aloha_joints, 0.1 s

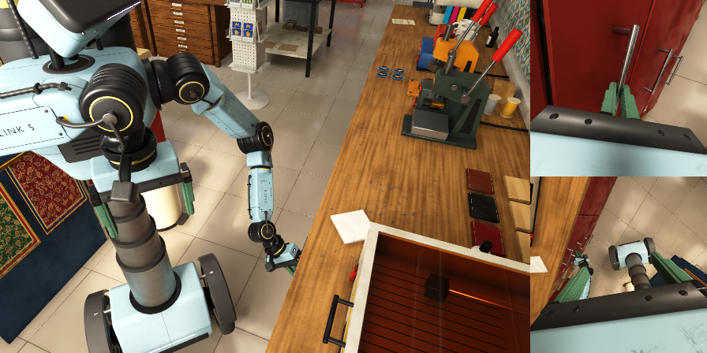R joints 112 -2 -88 73 111 -97 76, 414 81 1176, 0 0 -100, 0 -100 0, 110. L joints -14 40 -30 82 -28 -45 18, 302 462 605, 54 44 -72, -51 -50 -70, 10. Torso joints 315. Camera 826 94 1585, -69 31 -65, 40 91 1
[-0.246, 0.706, -0.532, 1.430, -0.489, -0.779, 0.309, 0.09, 1.959, -0.034, -1.542, 1.267, 1.939, -1.697, 1.331, 1.00, 0.315]

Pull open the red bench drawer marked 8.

[-0.247, 0.708, -0.530, 1.432, -0.486, -0.779, 0.307, 0.00, 1.959, -0.034, -1.542, 1.268, 1.939, -1.696, 1.331, 1.00, 0.316]
